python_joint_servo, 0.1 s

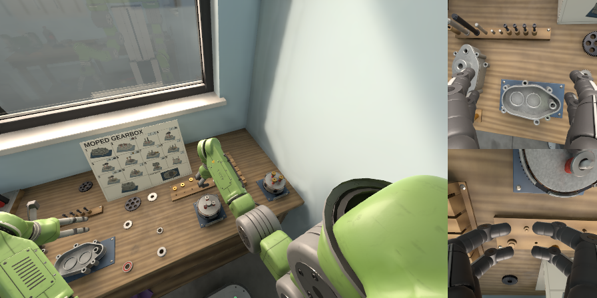R joints -4 -7 66 43 141 116 53, 561 -162 69, 13 1 -99, -5 100 0, 26, tips 18 -21 131, 18 20 131, -18 20 131, -18 -20 131. L joints 26 -26 78 66 145 113 -152, 512 393 165, 40 14 -91, 3 -99 -15, 126, tips 18 74 147, 18 -74 147, -18 -74 147, -18 74 147. Torso joints 786. Base. Camera 106 -32 774, 64 -28 -72, -41 -91 0
right.servo_j([-0.072, -0.121, 1.153, 0.751, 2.467, 2.028, 0.920])
right.gripper.move(0.026)
right.move_thumb(0.018, -0.021, 0.131)
right.move_index(0.018, 0.020, 0.131)
right.move_middle(-0.018, 0.020, 0.131)
right.move_ring(-0.018, -0.020, 0.131)
left.servo_j([0.448, -0.461, 1.361, 1.150, 2.536, 1.973, -2.660])
left.gripper.move(0.126)
left.move_thumb(0.018, 0.074, 0.147)
left.move_index(0.018, -0.074, 0.147)
left.move_middle(-0.018, -0.074, 0.147)
left.move_ring(-0.018, 0.074, 0.147)
torso.move(0.786)
base.move(0.000, 0.000, 0.000)

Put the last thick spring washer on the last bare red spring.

right.servo_j([-0.012, 0.041, 1.054, 0.609, 2.562, 1.909, 0.696])
right.gripper.move(0.028)
right.move_thumb(0.018, -0.022, 0.131)
right.move_index(0.018, 0.022, 0.131)
right.move_middle(-0.018, 0.021, 0.131)
right.move_ring(-0.018, -0.021, 0.131)
left.servo_j([0.450, -0.465, 1.366, 1.153, 2.534, 1.978, -2.663])
torso.move(0.785)
